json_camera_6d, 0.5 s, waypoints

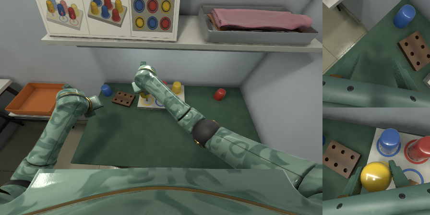R -94 -98 642, -18 6 98, 93 -32 19, 52. L -331 4 570, -24 9 97, 87 -42 25, 70. Base. Head 0 58. Camera 605, 0 -53 -85
{"right": {"position": [-0.094, -0.098, 0.642], "rotation": [-0.329, -0.944, -0.001, 0.927, -0.323, 0.191], "gripper": 0.052}, "left": {"position": [-0.331, 0.004, 0.570], "rotation": [-0.427, -0.904, -0.027, 0.872, -0.419, 0.255], "gripper": 0.070}, "base": [0.000, 0.000, 0.000], "head": [0.001, 1.012]}

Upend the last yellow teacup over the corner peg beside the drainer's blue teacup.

{"right": {"position": [-0.091, -0.091, 0.652], "rotation": [-0.329, -0.944, -0.001, 0.927, -0.324, 0.191], "gripper": 0.048}, "left": {"position": [-0.331, 0.004, 0.570], "rotation": [-0.427, -0.904, -0.027, 0.872, -0.419, 0.255], "gripper": 0.070}, "base": [0.000, 0.000, 0.001], "head": [0.000, 1.012]}
